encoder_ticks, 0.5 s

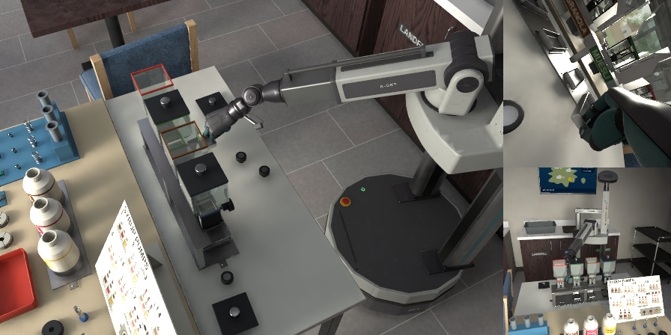R joints 18 70 138 36 -28 -74, 752 -170 64, 27 -26 -93, 90 42 14, 0, tips 14 42 121, 23 55 121, 5 54 123, -8 29 64, -17 31 56. Torso joints 689. Base. Camera 777 912 1322, -9 -59 -80, -99 15 -1
2250,2846,138,2455,1734,1208,0,14,42,121,23,55,121,5,54,123,-8,29,64,-17,31,56,689,0,0,2048

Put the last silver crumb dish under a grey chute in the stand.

2281,2846,192,2485,1720,1160,0,15,60,113,21,47,119,5,44,117,-8,29,63,-16,31,57,689,0,0,2048
